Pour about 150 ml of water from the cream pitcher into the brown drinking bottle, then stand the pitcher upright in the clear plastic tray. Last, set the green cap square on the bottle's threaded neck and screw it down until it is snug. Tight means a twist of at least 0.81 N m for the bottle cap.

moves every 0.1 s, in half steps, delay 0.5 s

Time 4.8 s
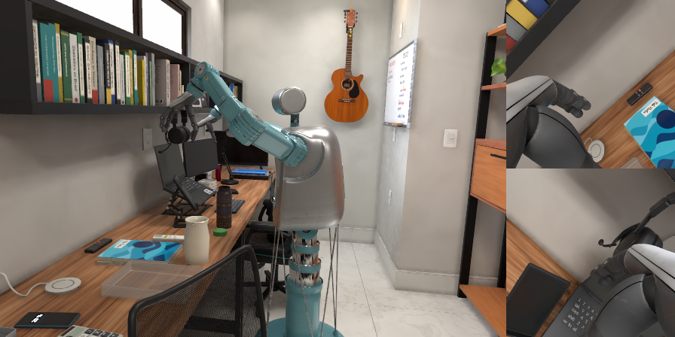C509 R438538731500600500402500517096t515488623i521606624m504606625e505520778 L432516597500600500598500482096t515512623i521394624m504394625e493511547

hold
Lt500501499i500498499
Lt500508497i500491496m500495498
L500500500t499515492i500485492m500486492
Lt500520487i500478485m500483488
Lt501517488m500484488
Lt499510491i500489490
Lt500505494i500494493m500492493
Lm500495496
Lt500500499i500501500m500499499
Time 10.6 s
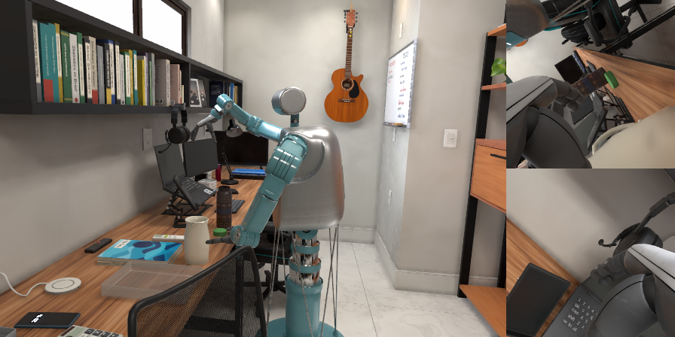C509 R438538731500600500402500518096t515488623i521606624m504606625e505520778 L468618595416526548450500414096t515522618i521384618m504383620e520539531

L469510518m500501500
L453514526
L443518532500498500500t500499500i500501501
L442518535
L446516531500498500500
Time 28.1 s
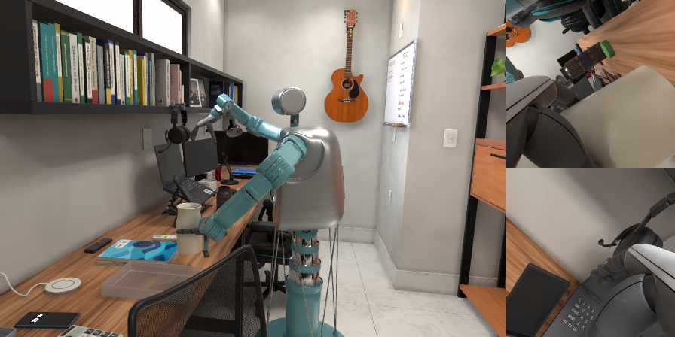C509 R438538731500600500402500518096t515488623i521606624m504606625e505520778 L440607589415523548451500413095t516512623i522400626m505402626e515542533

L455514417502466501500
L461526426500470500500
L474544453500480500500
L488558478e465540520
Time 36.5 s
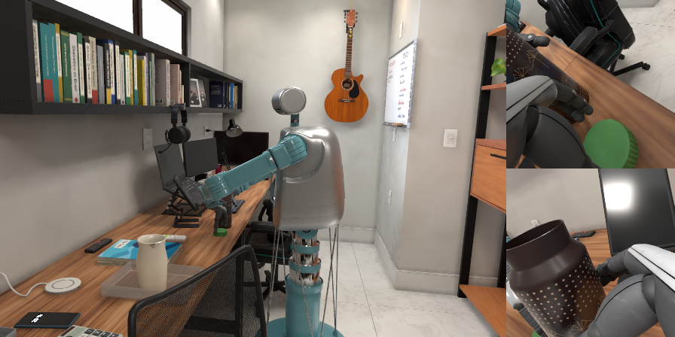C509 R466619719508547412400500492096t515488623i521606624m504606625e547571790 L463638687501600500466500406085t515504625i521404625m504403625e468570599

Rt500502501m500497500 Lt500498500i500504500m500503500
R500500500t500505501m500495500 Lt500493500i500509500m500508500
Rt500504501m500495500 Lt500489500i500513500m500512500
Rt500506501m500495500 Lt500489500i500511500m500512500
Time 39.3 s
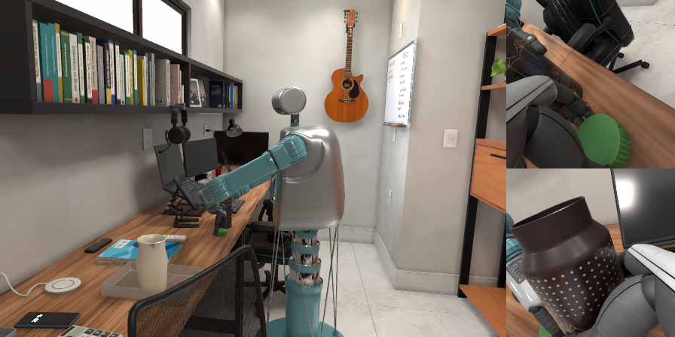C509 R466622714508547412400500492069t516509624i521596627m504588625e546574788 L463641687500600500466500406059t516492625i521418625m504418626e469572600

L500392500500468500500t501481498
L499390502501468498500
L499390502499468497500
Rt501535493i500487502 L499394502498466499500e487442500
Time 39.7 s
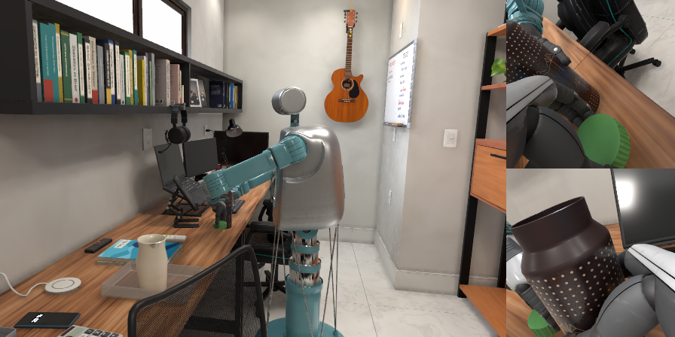C509 R466622714507547412400500492069t516509624i521596627m504588625e546574788 L462630687500600500477500403059t516492625i521418625m504418626e466565596

L502408505500464500500t500483499e488446505
L503426513500464500500
L503454520500462500500
L503478526500462500500t501483499
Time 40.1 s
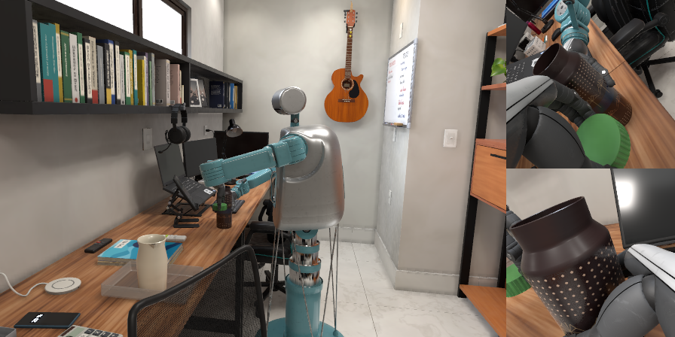C509 R466622714507547412400500492069t516509624i521596627m504588625e546574788 L462607687500600501499501400059t516492625i521418625m504418625e463554591

L502492528501462498500t502481498
L502498528500462500500i499513498
L503500529500462500500
L504500531500462500500
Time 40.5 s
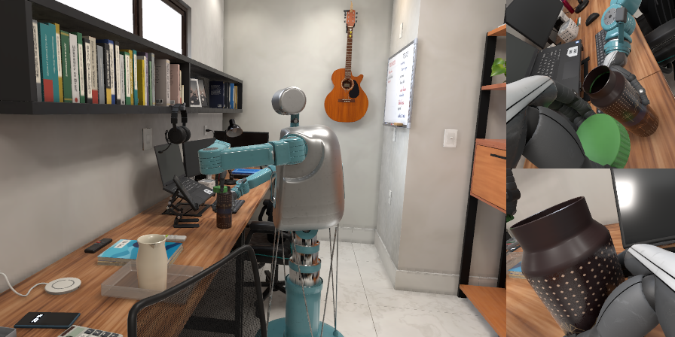C509 R466622714507547412400500492068t516509624i521596627m504588625e546574788 L463587688500600500525500403059t515492625i522418625m504418625e461543593

L503500530500462500500
L503500529500462500500t501483499i499512499e503492555
L503500529500464500500
Rt500535494i501488502 L503500529499464502500t501484499
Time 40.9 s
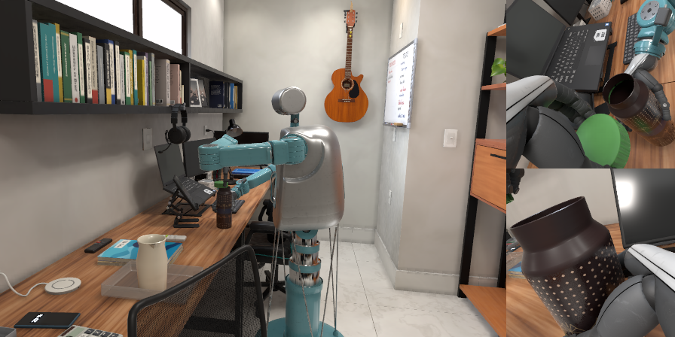C509 R466622714508547412400500492068t516509624i521596627m504588625e546574788 L463584694500600500551500414059t515492625i521418625m504418625e459542601

L503500529499462502500t501483499
L505500530500462500500t501482499i499513499
L505500530500462500500e515476559
L503500529500462500500e518468561
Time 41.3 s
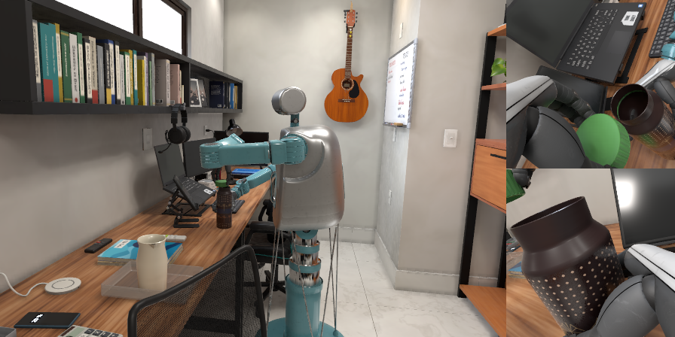C509 R466622714508547412400500492068t516509624i521596627m504588625e546574788 L464584700501600500573500432059t515492624i521418625m504418625e460541613

L503500530499462502500t502481498e522482558
L503500529500464500500t502480498i499514498e525496557
L504500527500468500500e525490553
L502500523500470500500e522480545
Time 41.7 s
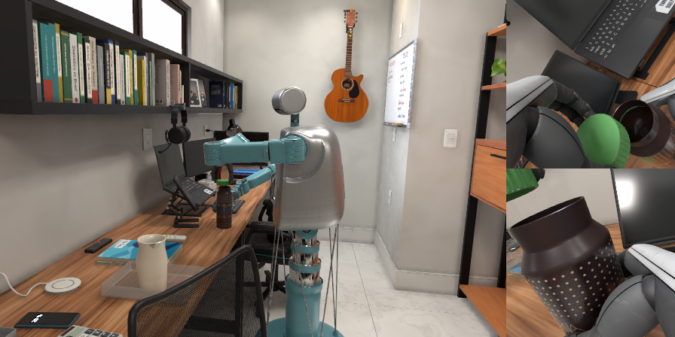C509 R466622714508547412400500492068t515509624i521596627m504588625e546574788 L465584707501600500589500455059t515492625i521418625m504418625e462541626

L502500519501478503500e519484534
L501500512501484503500t501481498
Rt501535494i500489502 L500498504500492500500
hold
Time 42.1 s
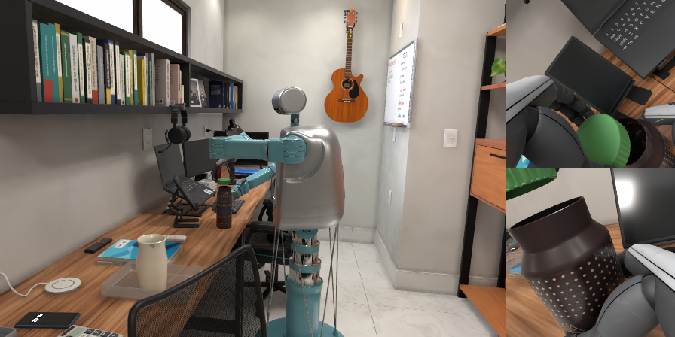C509 R466622714508547412400500492068t515509624i521596627m504588625e546574788 L465584713501600500598499481059t516492625i521418625m504418625e467537638

hold
L499504497511500501500t500482499i500513499
L497510492520500501500
L496516489522500500500
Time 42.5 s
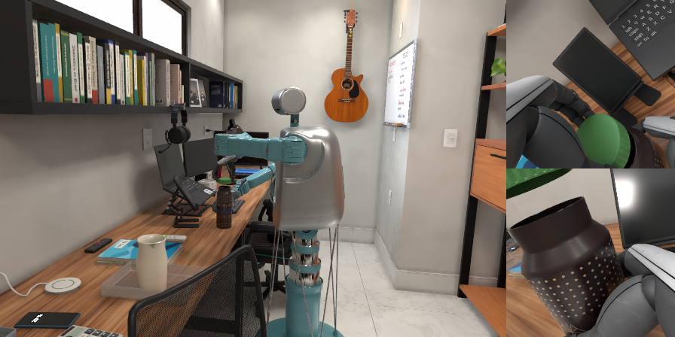C509 R466622714508547412400500492068t515509624i521596627m504588625e546574788 L466584717500600500600500499059t516492625i521418625m504418625e471534646

L499518493519500498500
L501516498t501480498i499514498m500505499
L499512502m500506499
L499508506t501479498
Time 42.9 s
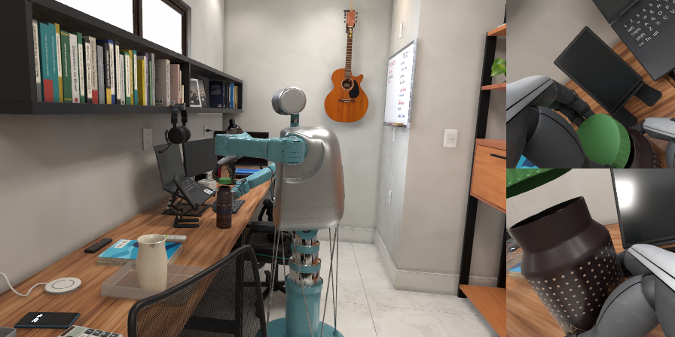C509 R466622714508547412400500492069t515509624i521597627m504588625e546574788 L466584717500600503600500500059t516492625i521418625m504418625e470535645

L500504509
Rt502535494i500489502 L501502507
L500502504497500501500t502480498
L500504504495500502500
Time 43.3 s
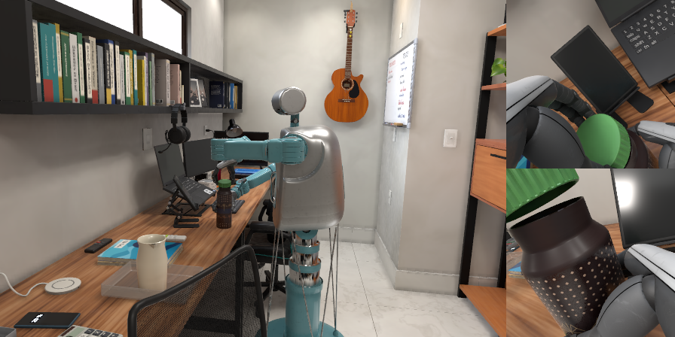C509 R466622714508547412400500492069t515509624i521597627m504588625e546574788 L466587716500599515600500500059t515492625i521418625m504418625e467539639

L500506504491500500500
L500508504489500499500
L501508503487500500500
L501508503488500501500
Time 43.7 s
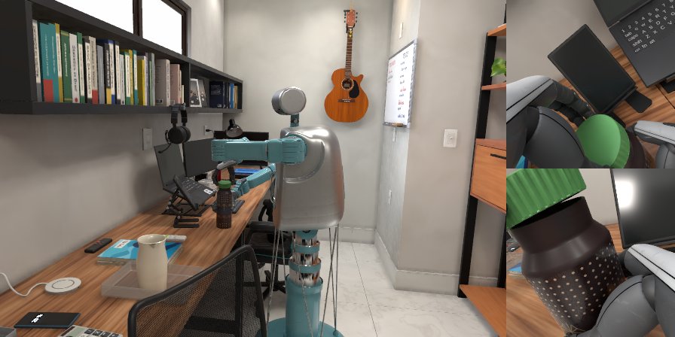C509 R466622714508547412400500492069t515509624i521598627m504588625e546574788 L465589717501599515600499500059t514492625i521418625m504418625e468539640

L502510501489500499500
L500512500491500500500t503481498m501505499
L498512499
L500508500
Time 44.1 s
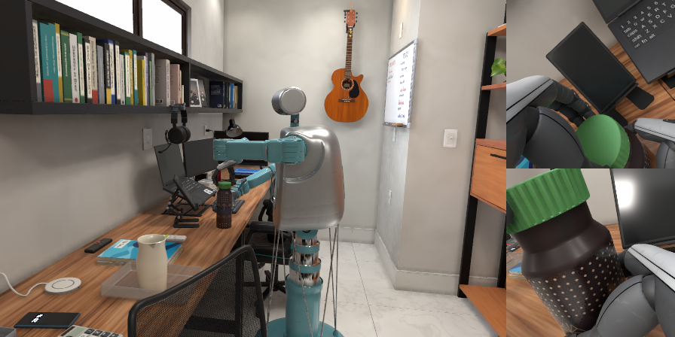C509 R466622714507547412400500492069t515509624i521597627m504588625e546574788 L465590718500600509600500500059t514492625i521418625m504418625e469539643

hold
Li500512499
hold
L500500500500508500500t503477497i499514498
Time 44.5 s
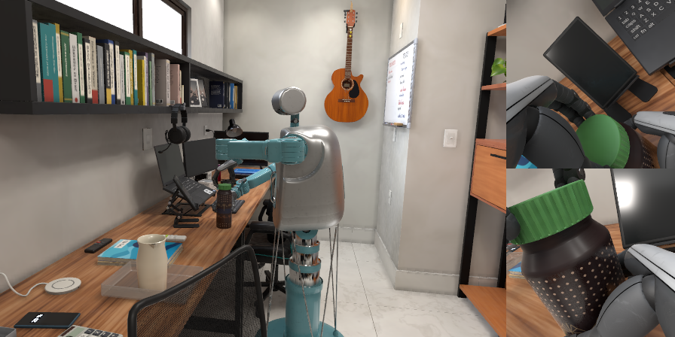C509 R466622714508547412400500492069t515509624i521597627m504588625e546574788 L465592718500600501600500500059t515492625i521418625m504418625e471539647

L502500501498542499500t503467494i499522496m500509498
L502502501499578497500t503464493i499523496m500510498e466508438
L503502499501598498500t502463493i500526496m500512498e463530418
L503502499501602498500i500526495
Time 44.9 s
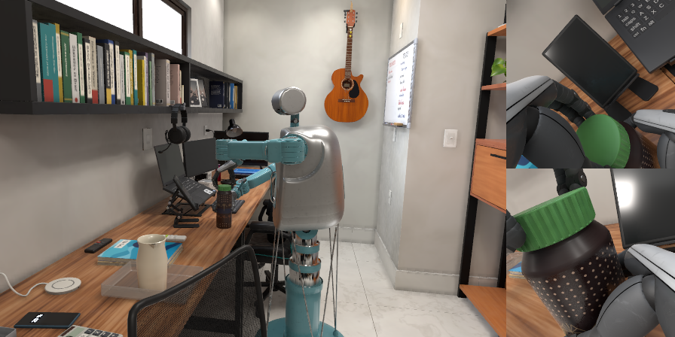C509 R466622714508547412400500492069t515509624i521597627m504588625e546574788 L465593717500600500600500500059t515492624i521419625m504418625e471540647

L504502500501602498500
L504502500501600498500
L504502497501598498500
L504502497501594498500
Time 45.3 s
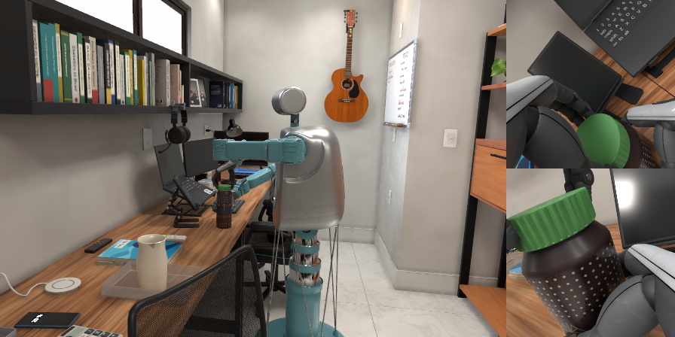C509 R466621714507547412400500492069t515509624i521597627m504588625e546574788 L466593718500600499596500471058t516491624i520418625m504418625e468540640

L501502498500592500500
L501502498500590500500
L501502498500590500500
Rt503535494i499490502 L502502496498594499500e515514550
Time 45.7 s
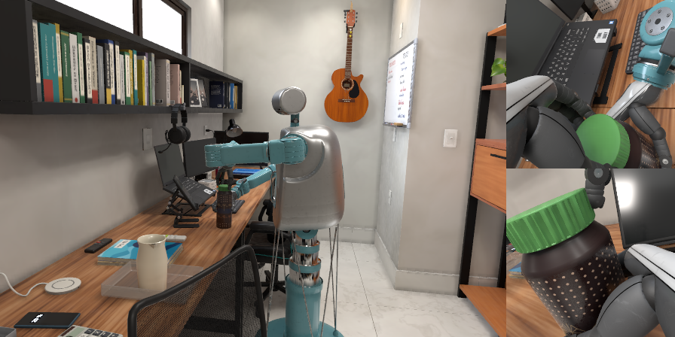C509 R466621714507547412400500492069t515509624i521597627m504588625e546574788 L466593717500600500551500414058t516491625i521419625m504419625e462543625

L502502496498600499500e520492571
L501502498500602500500
L501500498500584500500t501479498i499514498m501506499
L504500497500544500500t500498500i500501500m500501500
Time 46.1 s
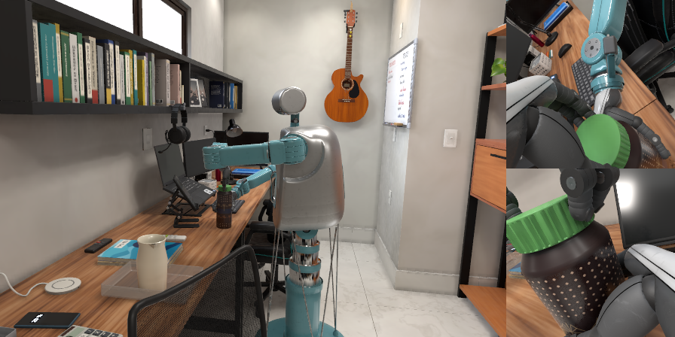C509 R466622714507547412400500492069t515509624i522597627m504588625e546574788 L466593717500600500486500401058t516491625i521419625m504419625e462545622

L503500499500514500500t500501500i500499500m500499500
L501500498t500501500i500498500m500498500
Lt500501500i500498500m500497500
Lt500501500i500497500m500497500
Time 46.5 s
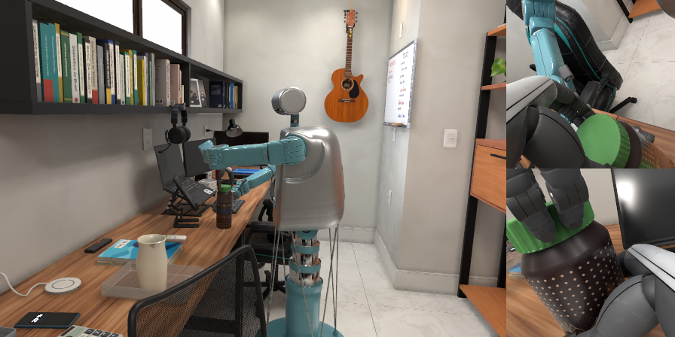C509 R466622714507547412400500492070t516509624i521599626m504588625e546574788 L466593716500600500425500434058t516491625i521419625m504419625e466546636

Lt500505500i500492500m500492500
Lt500506500i500491500m500491500
Lt500504500m500493500
hold
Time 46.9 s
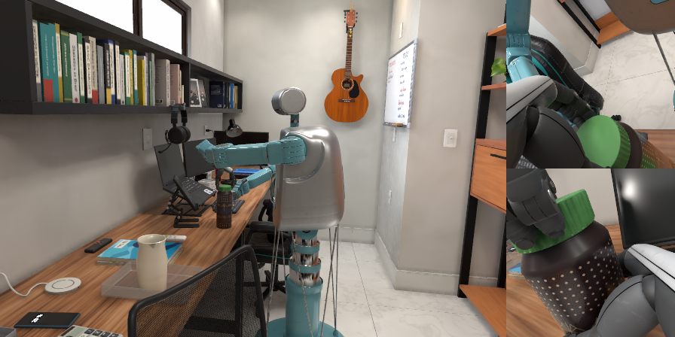C509 R466622714507547412400500492070t516509624i521599626m504588625e546574788 L467593716501600500413501450062t515495624i521417625m504417625e469545642

L497500501499480502500e488496478
L498502504499442502500t500499500
L499500502500414500500e464494412
L500500500501406498500
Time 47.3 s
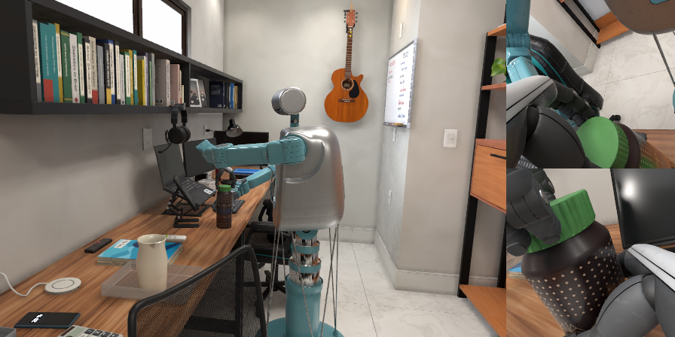C509 R466622714507547412400500492070t516509624i521599626m504588625e546574788 L467593716501600500413501450073t515498625i521410625m504410625e469545642

L501498503503406499500
L500500504502412501500
L501498503501418498500e493462478
L502500501501416498500e498504490
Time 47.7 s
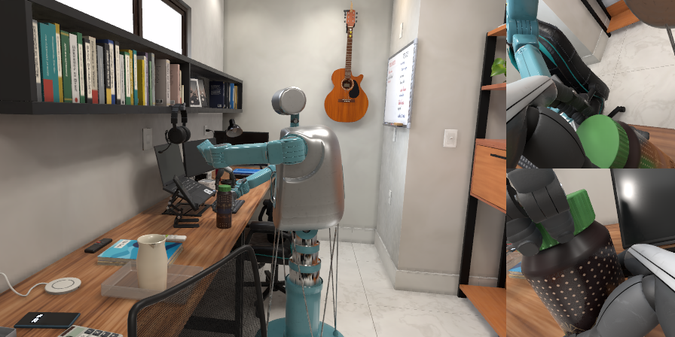C509 R466622714507547412400500492070t516509624i521599626m504588625e546574788 L466593717499600499424499435078t515500624i521407625m504407625e466545636

L499500502500412500500e503540504
L496500503502406501500
L496498503502400501500
L499498502500398500500
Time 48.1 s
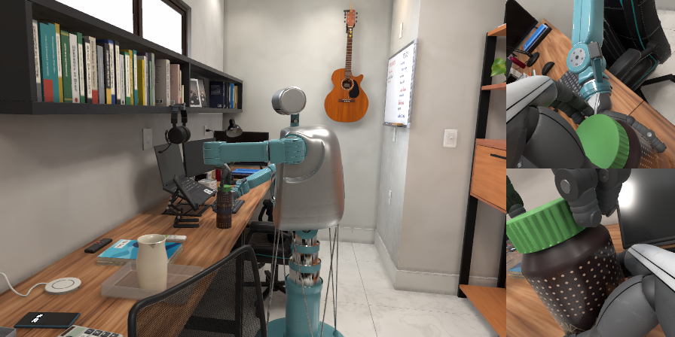C509 R466622714507547412400500492070t516509624i521599626m504588625e546574788 L466594717499600499482499402077t515499624i521407625m504407625e461539623

L500500500500396500500
L498502499499396502500
L500500500497398501500e542496586
L501500498497420501500
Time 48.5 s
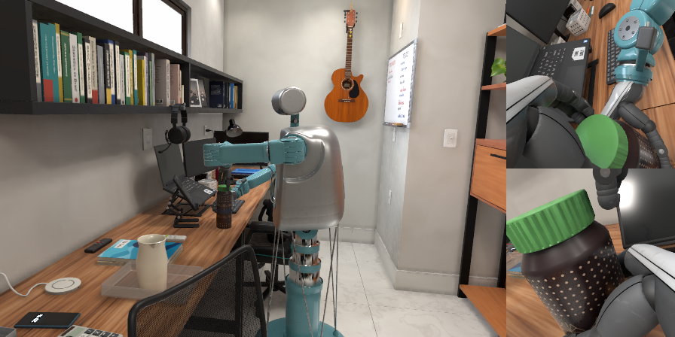C509 R466622714507547412400500492070t516509624i521599626m504588625e546574788 L466594717500600500544500410077t515499624i521407625m504407625e462542623

L501500498497460501500
hold
hold
Lt500495500i500505500m500505500
